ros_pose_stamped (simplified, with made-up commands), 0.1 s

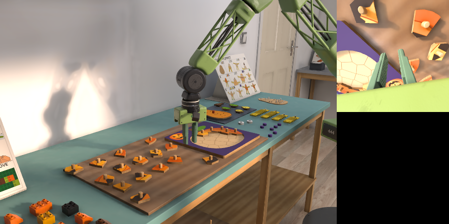R 878 -27 51, -1 0 -100, 99 13 -1, 25. Base. Camera 1290 1028 497, -29 -92 -28, -95 30 0
pose: {position: {x: 0.8776, y: -0.0266, z: 0.0512}, orientation: {x: -0.659, y: -0.752, z: 0.002, w: 0.003}}
gripper: {position: 0.0253}
base: {forward: 0.0000, left: 0.0000, turn_left: 0.000}

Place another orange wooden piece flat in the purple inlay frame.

pose: {position: {x: 0.9235, y: 0.0041, z: 0.0506}, orientation: {x: -0.643, y: -0.766, z: -0.001, w: -0.001}}
base: {forward: 0.0000, left: -0.0001, turn_left: 0.000}
